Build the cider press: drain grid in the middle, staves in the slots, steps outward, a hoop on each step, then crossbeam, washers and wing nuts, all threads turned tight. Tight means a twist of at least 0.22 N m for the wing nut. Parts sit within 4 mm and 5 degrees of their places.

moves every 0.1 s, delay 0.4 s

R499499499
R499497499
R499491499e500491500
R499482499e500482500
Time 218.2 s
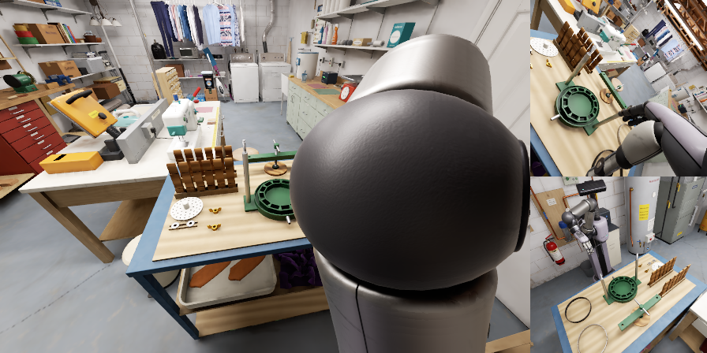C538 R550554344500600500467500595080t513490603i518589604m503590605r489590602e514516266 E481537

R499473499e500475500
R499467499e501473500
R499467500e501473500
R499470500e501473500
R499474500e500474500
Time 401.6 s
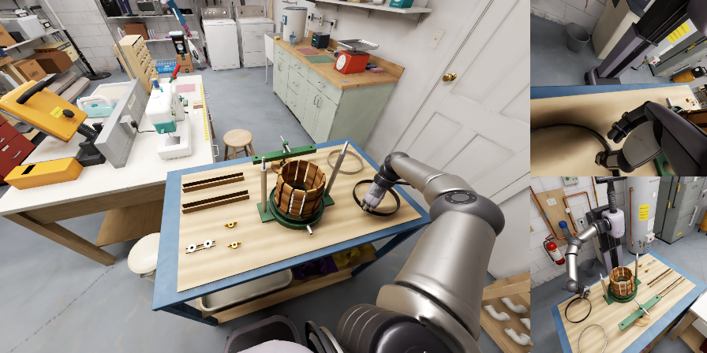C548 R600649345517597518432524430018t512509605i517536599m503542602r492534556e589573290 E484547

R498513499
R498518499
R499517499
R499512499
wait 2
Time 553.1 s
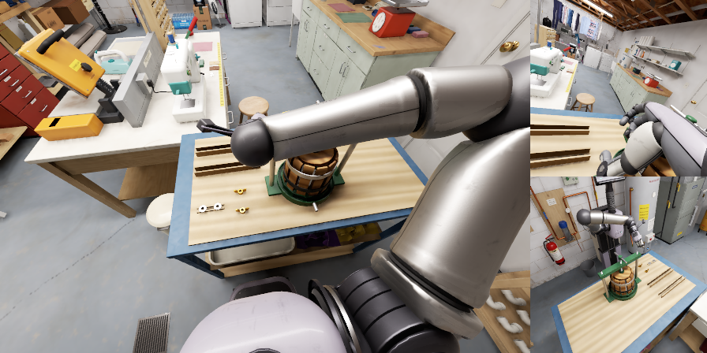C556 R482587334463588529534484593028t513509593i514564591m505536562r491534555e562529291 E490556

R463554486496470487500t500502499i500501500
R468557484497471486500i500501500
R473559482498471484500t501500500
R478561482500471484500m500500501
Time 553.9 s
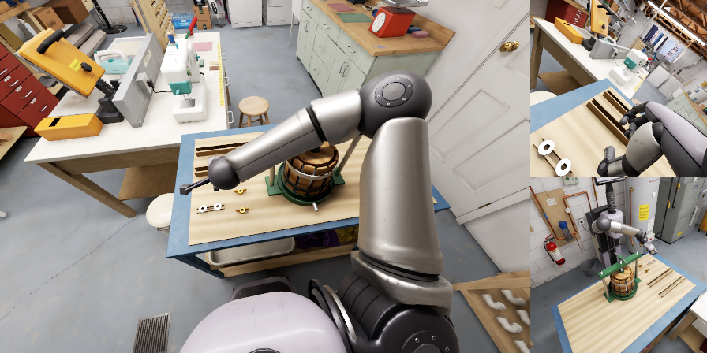C556 R458625323484599499462495592024t514514590i514565591m505536562r491534555e539541305 E490556

R499531497501490496500
hold
hold
hold
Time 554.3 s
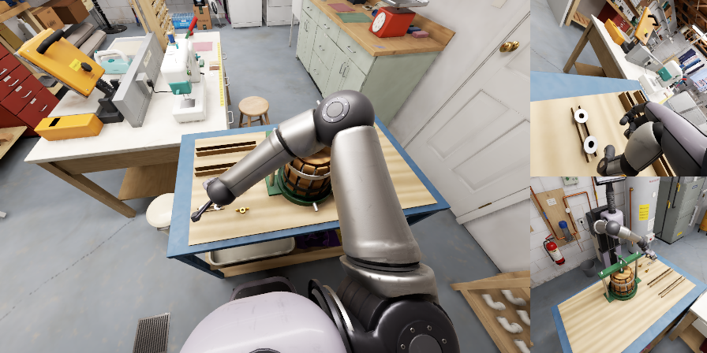C556 R456643319498600500439499579023t514514590i514565591m505536563r491534555e529550308 E490556

R500499499
hold
hold
R501499499
hold
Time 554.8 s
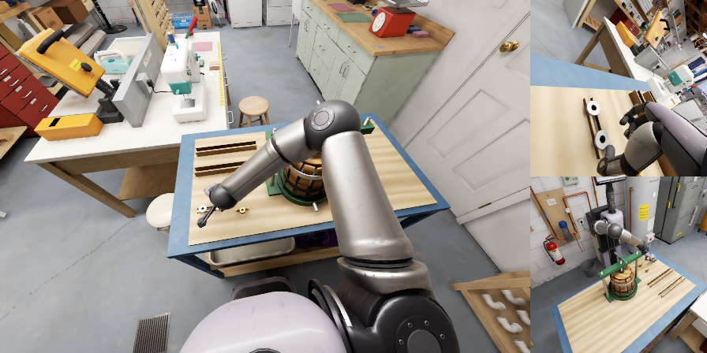C556 R456646319500600500436500577023t514514590i514565591m505536563r491534555e528553309 E490556

hold
R500500500
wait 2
R500509498
R500518498
R500522498
R499518499
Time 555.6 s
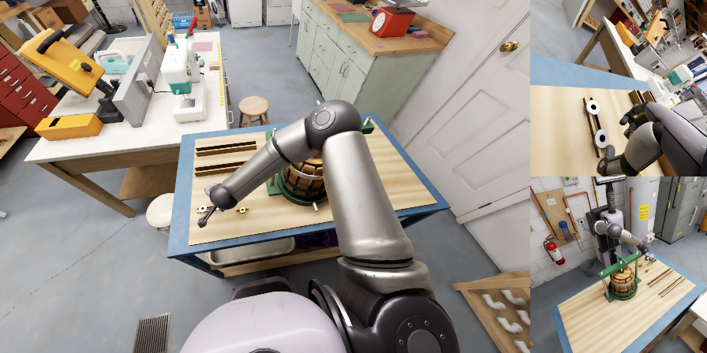C556 R456646319500600500436500577023t514514590i514565591m505536563r491534555e528553309 E490556

R499511498
hold
R500501499
hold
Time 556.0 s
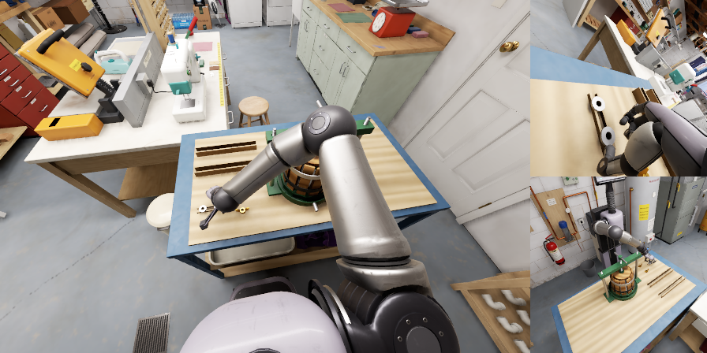C556 R457652319500600500436500577023t514514590i514565591m505536563r491534555e527558310 E490556

hold
Rt500504500i500495500
hold
Rt500504500
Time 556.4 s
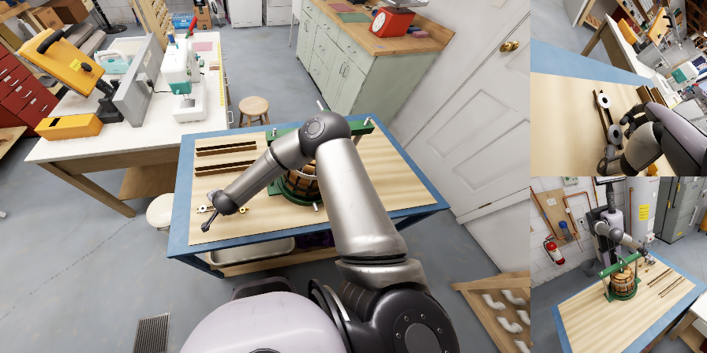C556 R456654319500600500436500577023t514514590i514565591m505536563r491534555e527559310 E490556

Ri500496500
Ri500496500
Rt500502500i500496500
Rt500503500i500496500
Rt501504500i501496500
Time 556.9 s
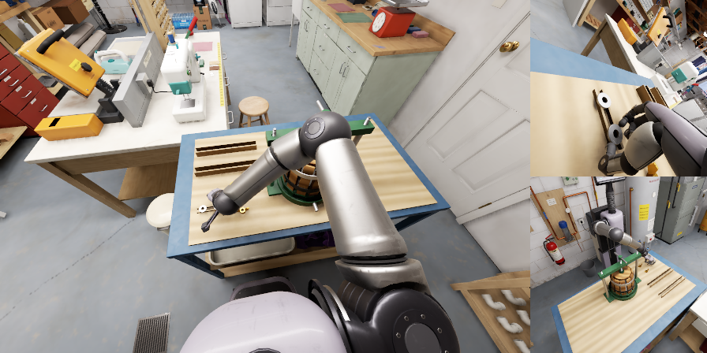C556 R456654319500600500436500577017t514518590i514560591m505536563r491534555e527559310 E490556

Rt500499500i500499500
Rt500502499i500497499m500500498r500500499
Rt500503499i501496498m500500497r500500497
hold
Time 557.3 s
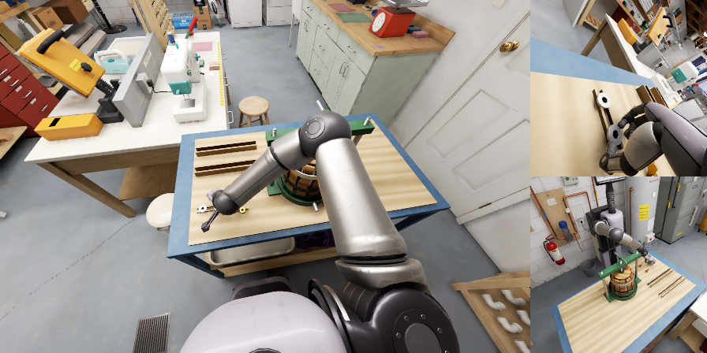C556 R456654319500600500436500577013t514520590i514556591m505536563r491534555e527559310 E490556

Rt500502500i500497499m500500497
Ri500497499m500500497r500500498
Rr500501498
hold
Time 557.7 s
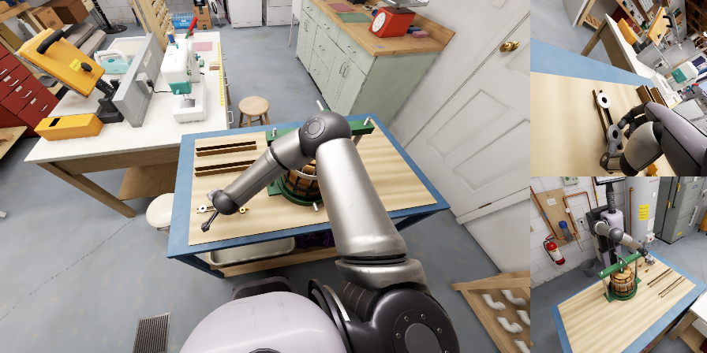C556 R456654319500600500436500577012t514521590i514556591m505536561r491534554e527559310 E490556

hold
R501487499
R503473500t500502499i500496499m500500499r500500499
R511456502501500500500t501503499i501495499
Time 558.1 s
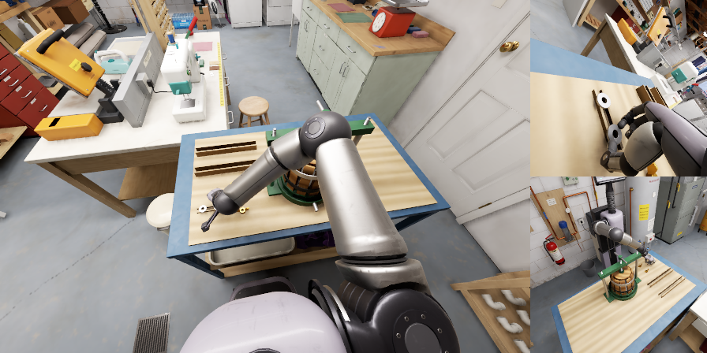C556 R456654319500600500436500577012t514521591i514556591m505537557r491534551e527559310 E490556

R520446503m500501498
R528441504502500500500t500503499i500497499r500501499
R533440505t500502500i500498501m500500506r500499506
R536441506t500503501i500497502r500499506
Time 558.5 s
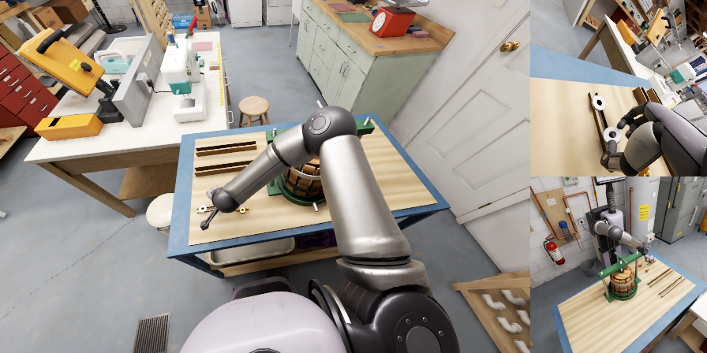C556 R458647319500600500436500577009t514523590i515553591m505537557r491535550e530553309 E490556

R538442507501501499500t500503501i500497501
R535448506t500504500i501495500
R523467503501501500500t500504500i501495500
R510485501t500504500i501495500
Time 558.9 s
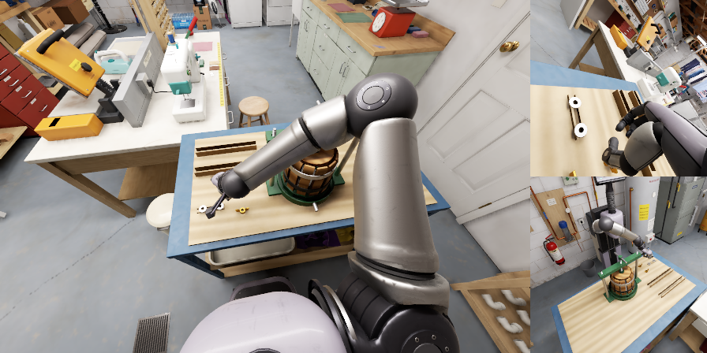C556 R468626321499600502436498577005t515526590i515550592m505536560r492534554e543536302 E490556

Rt500503500i500496499
Rt500504500
Rt500504500
Rt500504500i500499500
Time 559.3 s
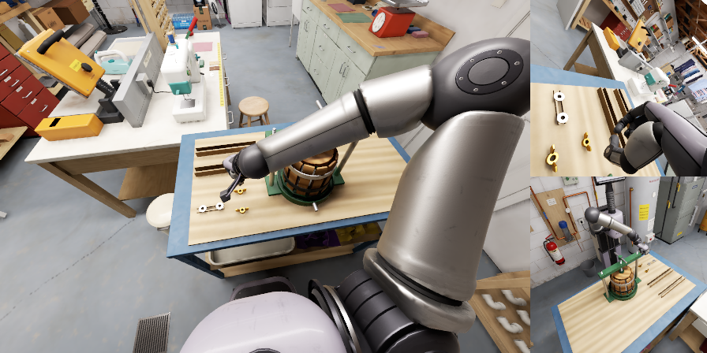C556 R478613323499600503437497578000t515530591i516545592m505537562r491534556e554527293 E490556

R498501499500501500500t500497500i499506500
R489511499499504500500t499488500i498514500
R477524498499509500500t499481500i498520499
R467539497498514500500
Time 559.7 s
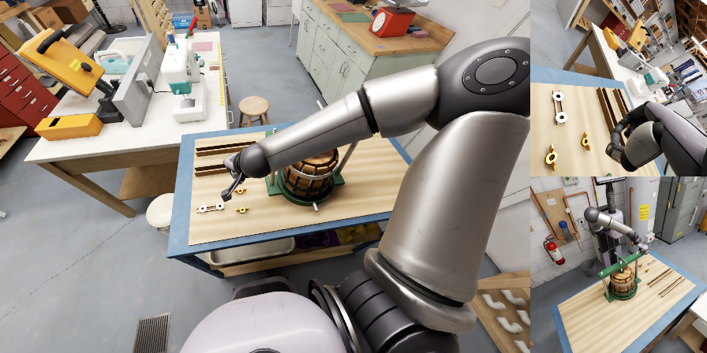C556 R478613323499600503437497578000t515533591i516543592m505537562r491534556e554527293 E490556

R462549495498518501500i499510500
R462555492499515501500t500496499
R466556490500510500500
R475551492500505499500
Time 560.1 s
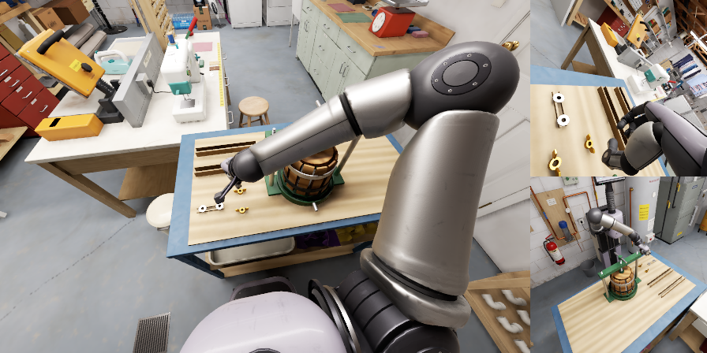C556 R472620323500600502444498583018t514518591i514561591m505537562r491534556e545531298 E490556

R484543494
R492527497500501500500
hold
hold
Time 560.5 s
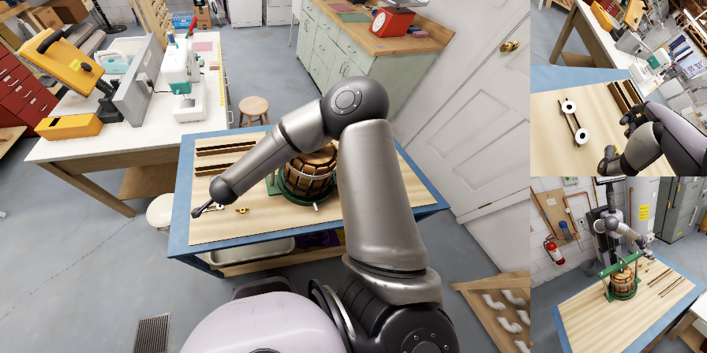C556 R460639320500600500457500590024t514514590i514565592m505537562r491534556e527545306 E490556

hold
R500509499
R500519499
R500524499
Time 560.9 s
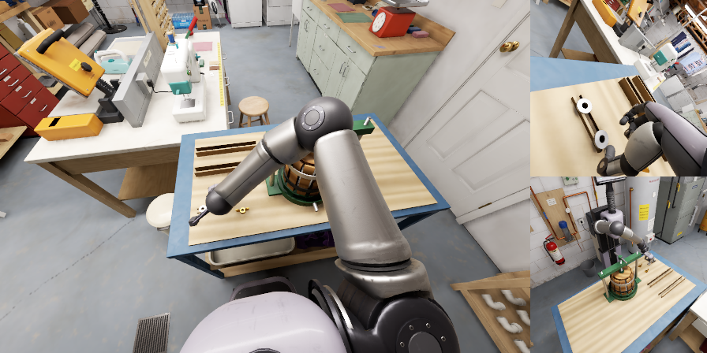C556 R458646319500600500458500591024t514514590i514565592m505537562r491534556e523551307 E490556

R500521499
R500512499
R500505499
hold
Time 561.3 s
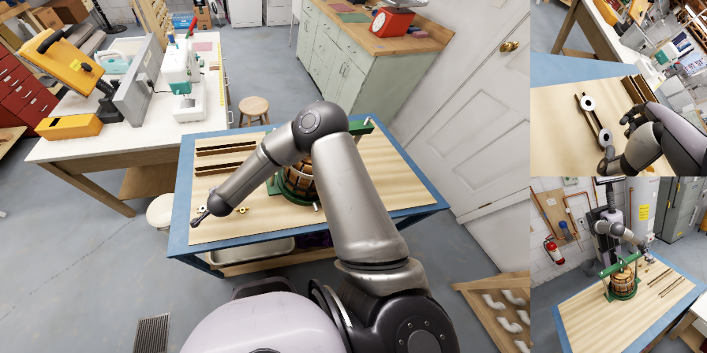C556 R458651319500600500458500591024t514514590i514565592m505537562r491534556e522555308 E490556

hold
Rt500504500i500495500
hold
Ri500495500
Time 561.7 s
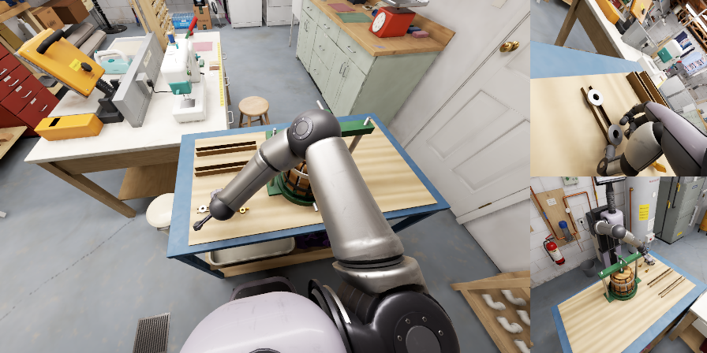C556 R458654319500600500458500591024t514514590i514565592m505537562r491534556e521557309 E490556

Rt500502500i500495500
Rt500502500i500495500
Rt501502500i501495500
Rt501503500i501495500
Rt501504500i501495500
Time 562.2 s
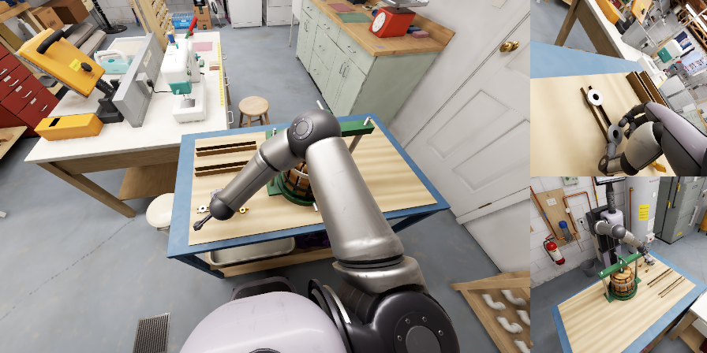C556 R459654319500600500458500591017t514518590i514559592m505537562r491534556e521557309 E490556

R500500499t500501500i500498499r500500499
Rt499503499i500497498m500500498r500500498
Rm500500497
Rt500504499i501495498r500500497
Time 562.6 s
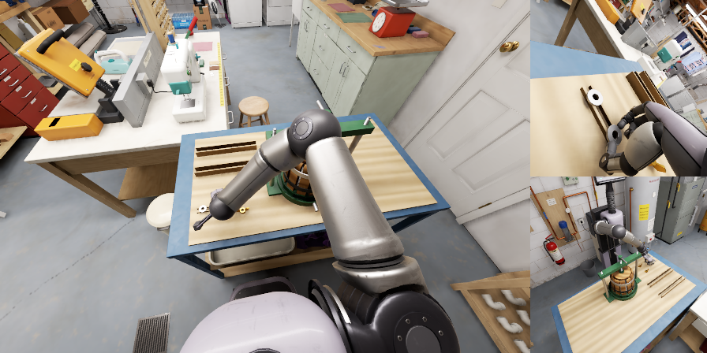C556 R458654319500600500458500591013t514520591i515555592m505537562r491534556e521557309 E490556

Ri501494498m500500497
hold
Rm500500497r500500498
hold
R500499500
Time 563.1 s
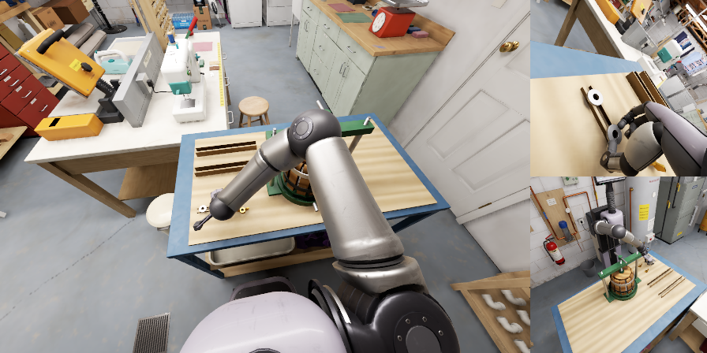C556 R459654319500600500458500591012t514521591i515555592m505537559r491534553e521557309 E490556

R500498500m500500498r500501498
R499496500
R499494499
R499492499
R500490499t500504498m500501499r500501499
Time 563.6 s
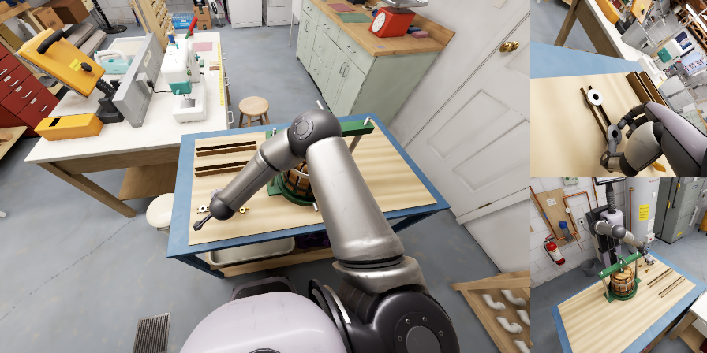C556 R459654319500600500458500591012t514521591i515555592m505537556r491534550e521557309 E490556

R500489499
R500488500
R500490500
hold
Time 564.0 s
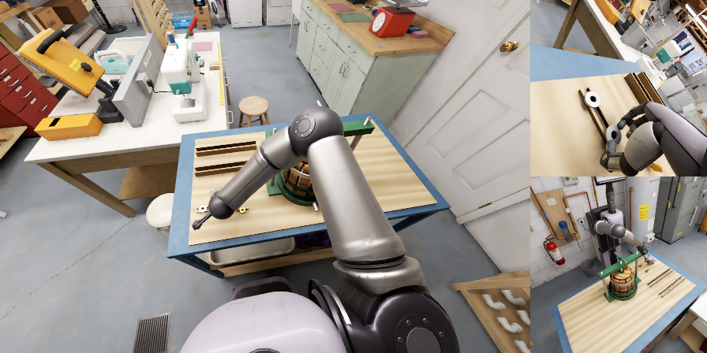C556 R459652319500600500458500591012t514521591i515555592m505537555r491535549e522555308 E490556

hold
hold
hold
R506487499
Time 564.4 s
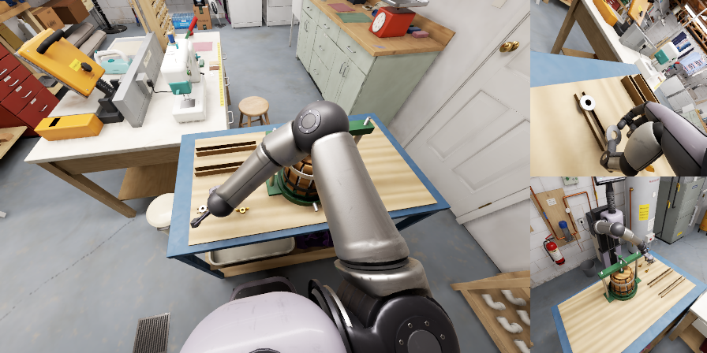C556 R459648319500600500458500591013t514521591i515555592m505538554r491536548e523552308 E490556

R513473500
R522457500501500499500
R528448501501499499500
R531443501501499498500
R533442501501498499500
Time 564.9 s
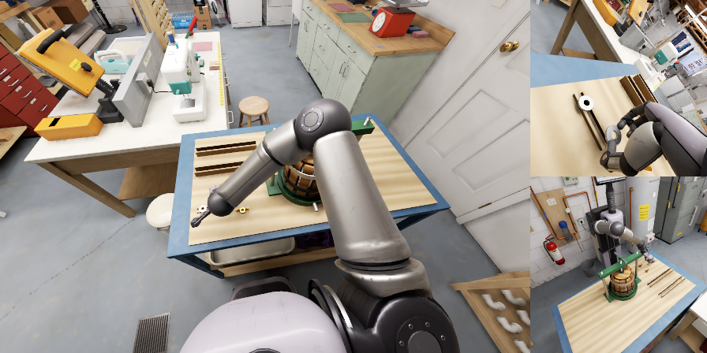C556 R461645319500600500458500591013t514521591i515555592m505538554r491536548e525549307 E490556

R534443502501498499500
R535444503501498499500e552468468
R535445504501498499500e553474465
R536445504501498499500e554481463
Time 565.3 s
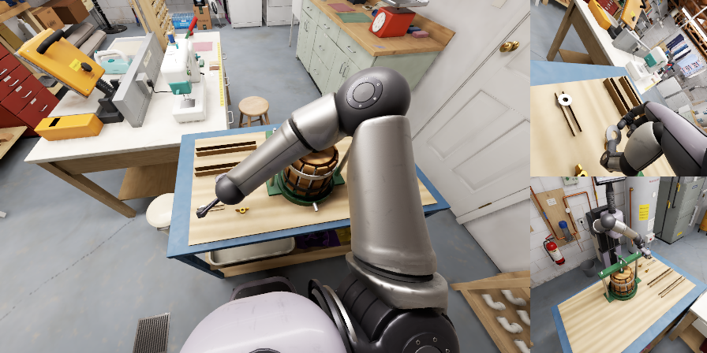C556 R471626320501600502457499590013t514521591i515555592m505538554r491536548e539534301 E490556

R537446505e554489462
R539447506500498499500e555498463
R540449508500498500500e555509467
R542450509e556525475
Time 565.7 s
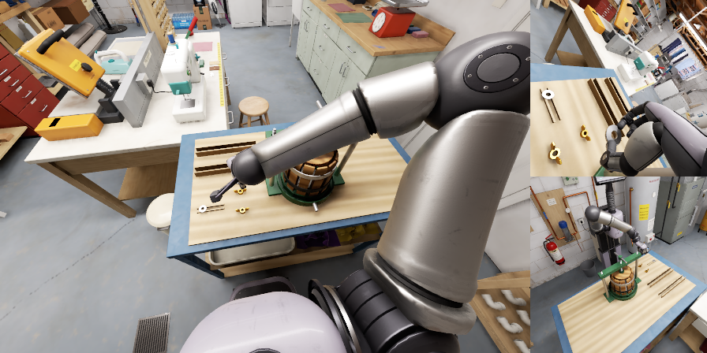C556 R483607322502600503454498589013t514521591i515555592m505538554r491536548e557524289 E490556

R544453512500499501500e555538483
R546456513499500502500e549544488
R549460516e540543489
R551464518498501502500
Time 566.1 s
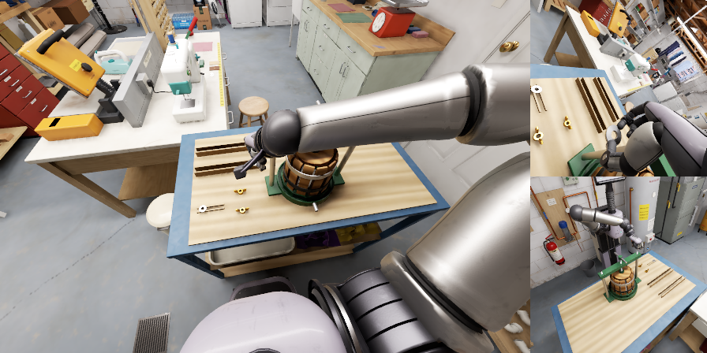C556 R497589324501600503453498588013t514521591i515555592m505538554r491536548e577526277 E490556

R554469520498500503500
R555474522498500503500e521530489
R558482524499499503500e518531492
R559490525499499501500
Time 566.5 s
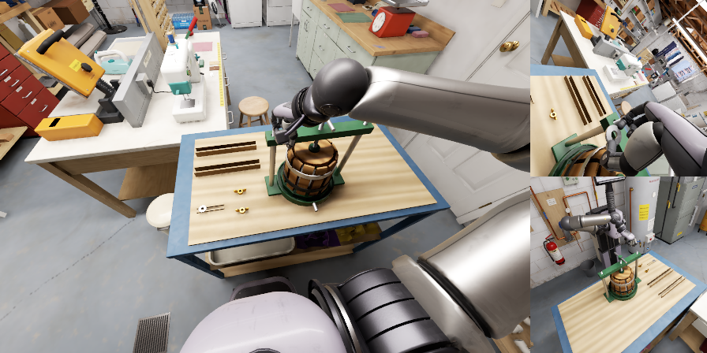C556 R514574329498600502453497588013t514521591i515555592m505538554r491536548e592541273 E490556

R560498526499497500500
R559504525499495499500
R558509525500494498500t499504497i501495499
R558513524500492497500
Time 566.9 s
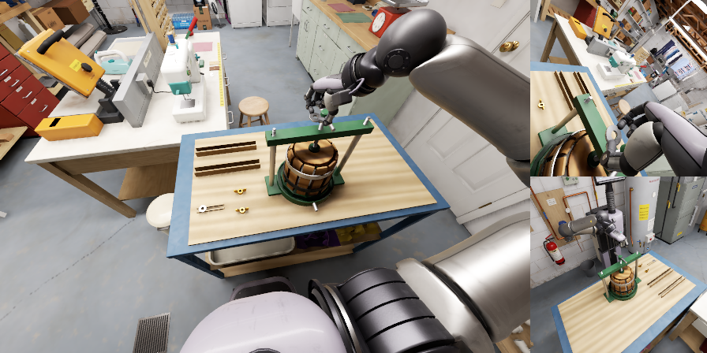C556 R534568337494600500452497588013t514521591i515555592m505538554r491536548e598552269 E490556

R557517523501491496500
R553521522501490496500
R542521517502491496500
R529521512501493497500
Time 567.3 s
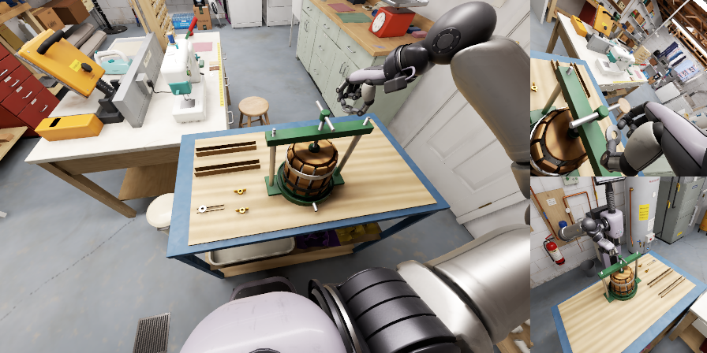C556 R555570346495600499446498584012t514522591i515555593m505538554r491536548e601557268 E490556

R514514505501496498500
hold
R500501500
hold
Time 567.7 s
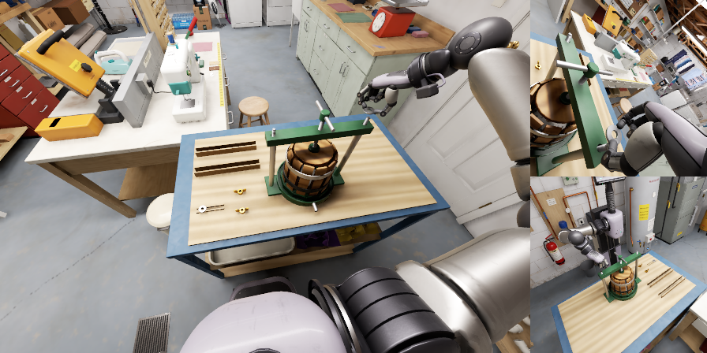C556 R571577353499600500437500578012t514522590i515556593m505538554r491536548e601559268 E490556

R499499500
hold
hold
R497498499
hold
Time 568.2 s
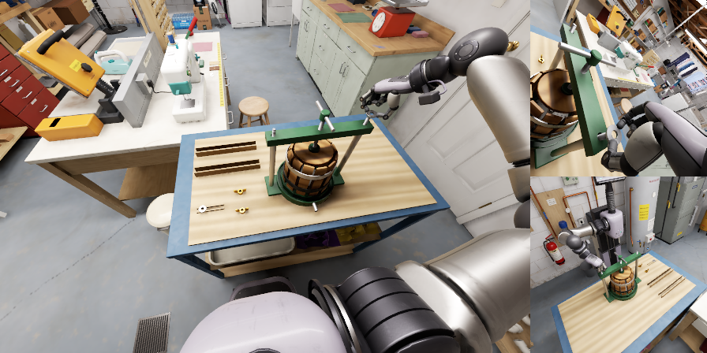C556 R573579353500600500436500577012t514522590i515556593m505538554r491536548e601560268 E490556

hold
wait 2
R499501500499500502500
R499503501497500504500
R499504501495500506500
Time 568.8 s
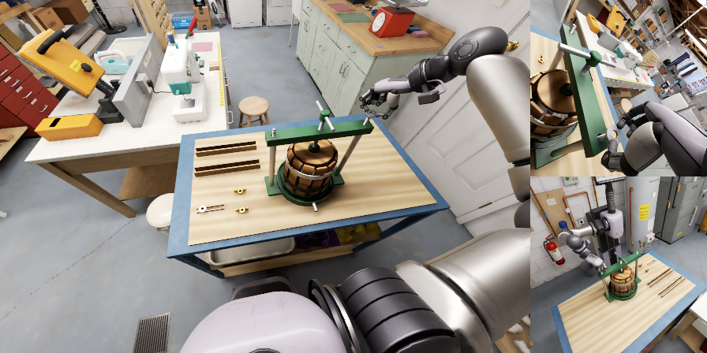C556 R572579353500600500436500577012t514522590i515556593m505538554r491536548e601559268 E490556

R499504501495500506500t501502499i501494497
hold
R498501500
hold
hold
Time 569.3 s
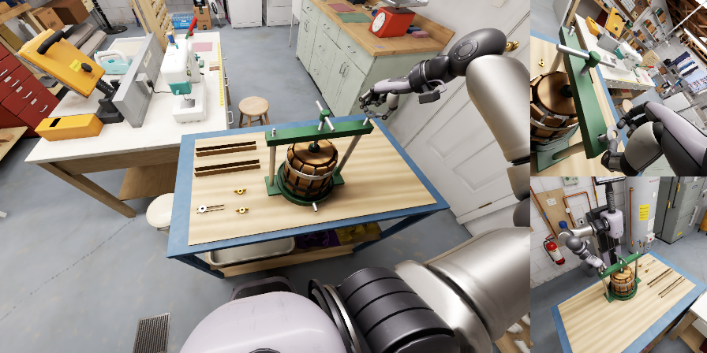C556 R572580354494600495436500577012t514522590i515556593m505538554r491536548e600559269 E490556

hold
hold
hold
R500499499497500503500
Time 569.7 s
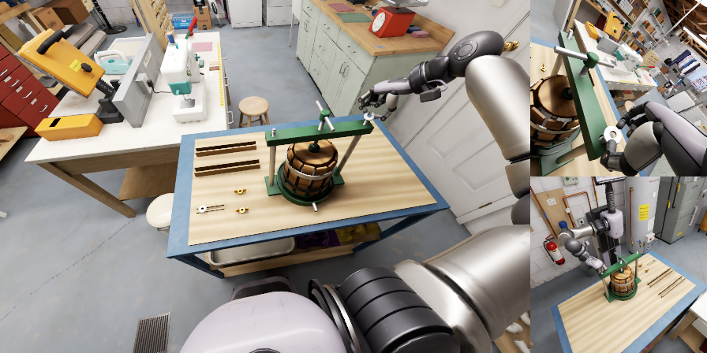C556 R572581354492600494436500577012t515522591i515555593m505538554r491536548e600559270 E490556

R500499499495500506500
R500499500493500508500
R500499501493500508500
R500499500493500508500
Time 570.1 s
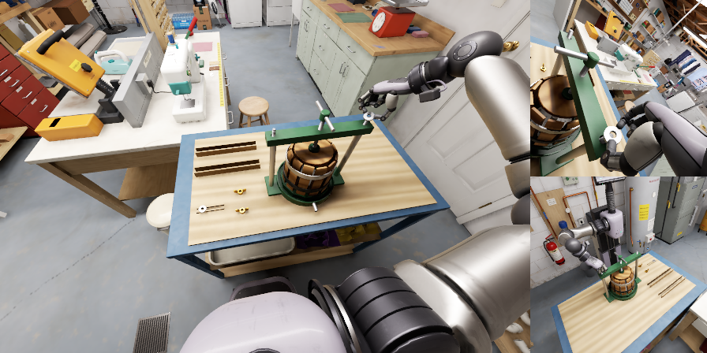C556 R572581354492600494436500577012t515522591i515555593m505538554r491536548e600559270 E490556

R500498500493500507500
R500498500493500508500
R500498500493500507500
R500499500495500505500
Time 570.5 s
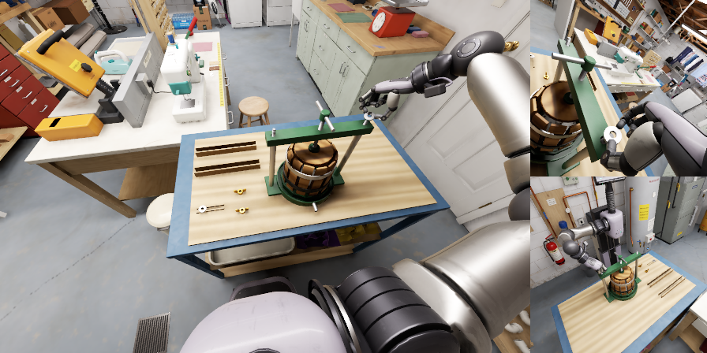C556 R572581354483598486436500577012t515522591i515555593m505538554r491536548e599557272 E490556

hold
hold
hold
R498500499
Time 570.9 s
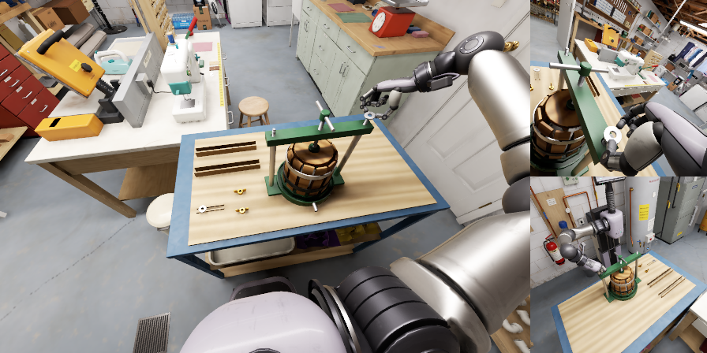C556 R572580354475594478436501577012t515522591i515555593m505538554r491536548e597556275 E490556

R498501499
R498502499
R499503499
R499504499
R499506499
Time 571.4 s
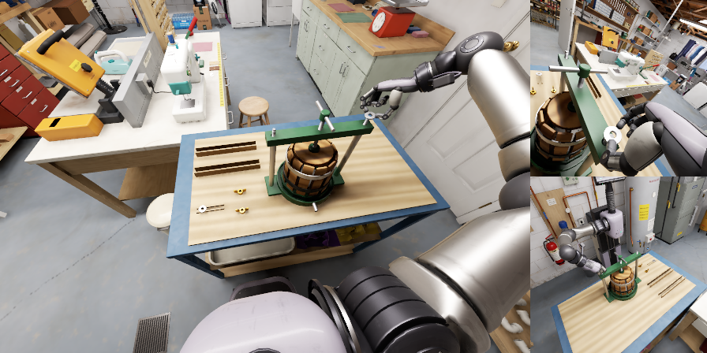C556 R572580354474594477436501577012t515522591i515555593m505538554r491536548e597556275 E490556

R498507499
R498509499
R498509499
R499509499
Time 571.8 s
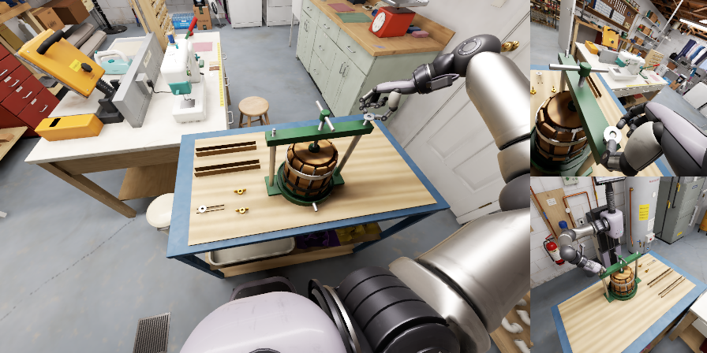C556 R572582353474594477436501577012t515522591i515555593m505538554r491536548e597557275 E490556

R499506499
hold
hold
hold
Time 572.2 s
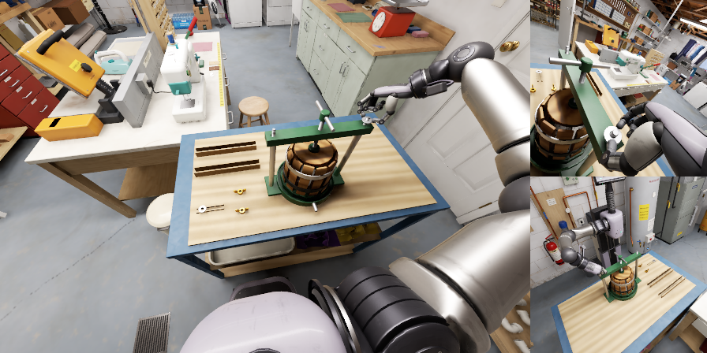C556 R572585353474594477436501577012t515522591i515555593m505538554r491536548e597558274 E490556

Ri500495498
Rt500501500i500498500
Rt500499500i500501500
Rt499497500i500502500
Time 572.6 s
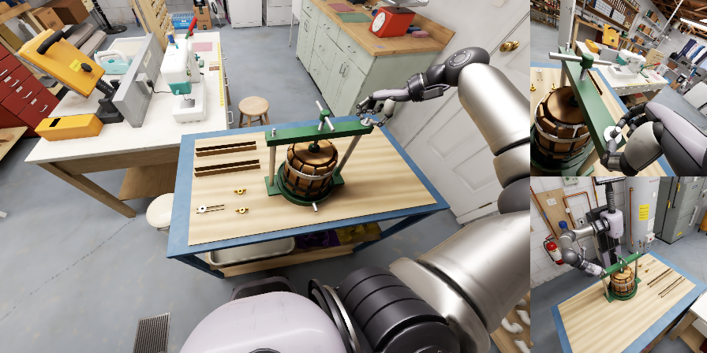C556 R572586354474594477436501577012t515522591i515555593m505538554r491536548e598558274 E490556

Rt499496500i500504499
Rt499493500i499509499m500499503r500499502
Rt499495500i499507499m500500505r500499504
Rm500500505r500499505
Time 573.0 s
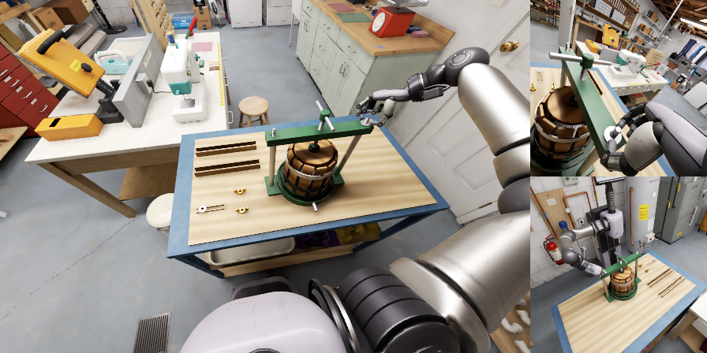C556 R572586353474594477436501577013t515521591i515555593m505538554r491536548e598558274 E490556

Rm500500505r500499504
Rm500499504r500499503
Rr500499502
hold
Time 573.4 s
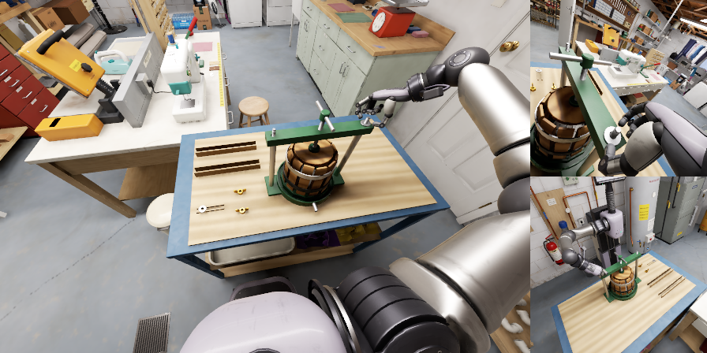C556 R572586354474594477436501577023t513515591i514563592m505537557r491535551e598558274 E490556

Rr500500501
Rt500501500
hold
hold
